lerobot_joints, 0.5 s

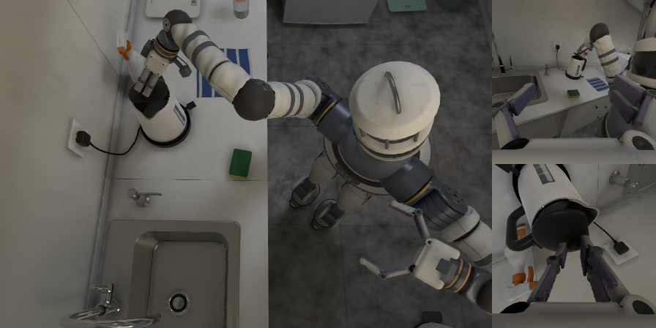R joints 155 1 -91 98 81 -76 -40, 355 -578 272, 54 -23 -81, 78 49 38, 23. L joints 148 88 101 133 156 47 -9, 253 118 401, 22 -96 -20, -93 -26 25, 120. Torso joints 388. Camera 498 -12 1104, -21 -22 -95, -72 70 -1
{"right_j1.pos": 155.4, "right_j2.pos": 1.0, "right_j3.pos": -91.0, "right_j4.pos": 98.0, "right_j5.pos": 80.9, "right_j6.pos": -75.8, "right_j7.pos": -39.8, "right_grip.pos": 19, "left_j1.pos": 148.4, "left_j2.pos": 87.9, "left_j3.pos": 101.1, "left_j4.pos": 133.4, "left_j5.pos": 155.9, "left_j6.pos": 47.4, "left_j7.pos": -8.5, "left_grip.pos": 100, "t1.pos": 388.1}

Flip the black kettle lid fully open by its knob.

{"right_j1.pos": 158.2, "right_j2.pos": 12.9, "right_j3.pos": -95.1, "right_j4.pos": 93.2, "right_j5.pos": 89.6, "right_j6.pos": -90.2, "right_j7.pos": -33.6, "right_grip.pos": 12, "left_j1.pos": 148.5, "left_j2.pos": 87.9, "left_j3.pos": 101.1, "left_j4.pos": 133.4, "left_j5.pos": 155.8, "left_j6.pos": 47.4, "left_j7.pos": -8.4, "left_grip.pos": 100, "t1.pos": 388.3}
